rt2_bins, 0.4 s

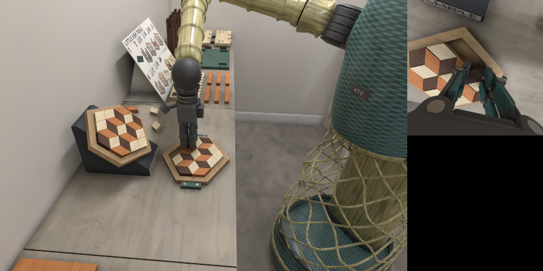R 652 -211 50, 0 0 -100, -48 -88 0, 30. Base. Camera 900 472 584, -33 -74 -58, -92 40 0

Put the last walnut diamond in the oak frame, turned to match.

0 129 128 125 128 128 128 152 128 128 128
